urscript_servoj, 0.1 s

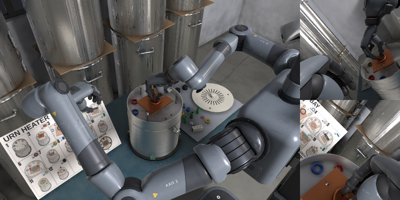R joints 83 33 -75 120 48 -90 93, 479 114 278, 3 0 -100, 98 19 3, 6, tips 16 33 124, 24 56 125, 6 56 125, -14 43 56. L joints 26 62 17 92 115 -99 -47, 523 366 372, 10 -33 -94, -26 90 -35, 20, tips 17 -29 123, 25 -65 125, 6 -65 124, -14 -66 121. Torso joints 623. Base. Camera -51 624 991, 52 -48 -70, -67 -74 0
servoj([1.4570, 0.5746, -1.3113, 2.0938, 0.8461, -1.5673, 1.6172]) # right
rq_move(239) # right
set_thumb([0.016, 0.033, 0.124]) # right
set_index([0.024, 0.056, 0.125]) # right
set_middle([0.006, 0.056, 0.125]) # right
set_ring([-0.014, 0.043, 0.056]) # right
servoj([0.4519, 1.0897, 0.2970, 1.6113, 2.0076, -1.7321, -0.8210]) # left
rq_move(203) # left
set_thumb([0.017, -0.029, 0.123]) # left
set_index([0.025, -0.065, 0.125]) # left
set_middle([0.006, -0.065, 0.124]) # left
set_ring([-0.014, -0.066, 0.121]) # left
set_torso([0.623])
set_base([0.000, 0.000, 0.0000])

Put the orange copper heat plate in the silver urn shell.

servoj([1.4492, 0.5743, -1.3191, 2.0965, 0.8344, -1.5647, 1.6219]) # right
rq_move(255) # right
set_thumb([0.019, 0.057, 0.115]) # right
set_index([0.023, 0.044, 0.120]) # right
set_middle([0.006, 0.044, 0.119]) # right
set_ring([-0.013, 0.043, 0.056]) # right
servoj([0.4499, 1.0898, 0.2987, 1.6137, 2.0082, -1.7317, -0.8203]) # left
rq_move(202) # left
set_thumb([0.017, -0.028, 0.124]) # left
set_ring([-0.015, -0.065, 0.121]) # left
set_base([0.000, 0.000, -0.0002])
